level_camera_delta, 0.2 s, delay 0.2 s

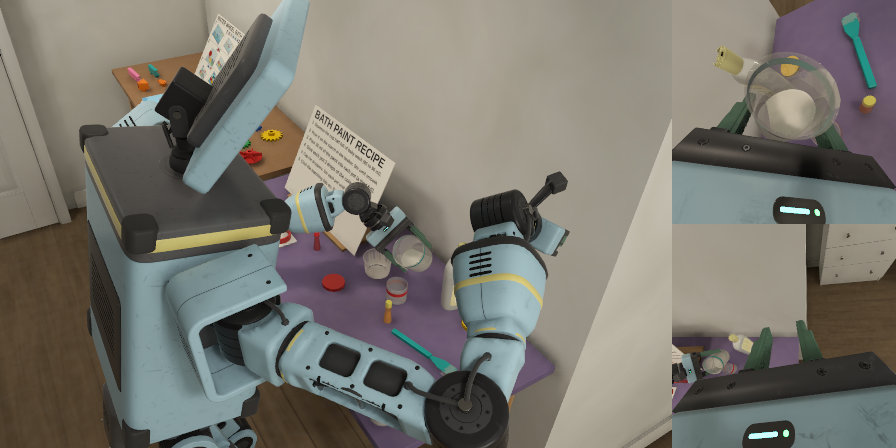R 373 641 811, 62 58 54, 66 -1 -75, 35. L 203 971 1139, 71 63 -30, -70 64 -32, 76. Base. Camera 1127, 0 61 79, 100 0 0

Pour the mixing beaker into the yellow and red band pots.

R500500500500500500500 L507546569500485501497 B500500500
